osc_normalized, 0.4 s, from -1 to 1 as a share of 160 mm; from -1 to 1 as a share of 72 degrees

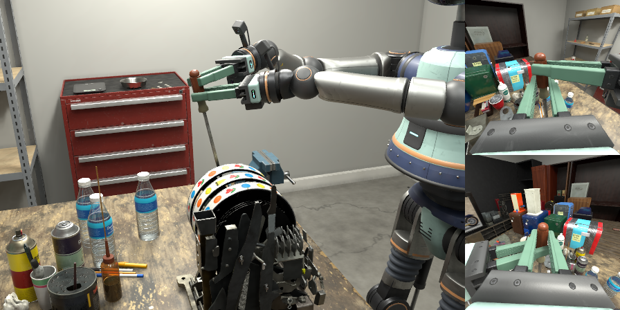R 736 54 1330, 85 52 -12, 50 -85 -14, 22. L 735 57 1301, 85 -50 -15, -49 -87 8, 22. Camera 941 1044 1540, -25 -90 -35, -96 28 -2

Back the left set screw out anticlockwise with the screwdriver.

[-0.007, -0.010, 0.001, 0.021, -0.003, 0.076, 1.00, -0.005, 0.001, 0.014, 0.020, -0.010, 0.078, 1.00]
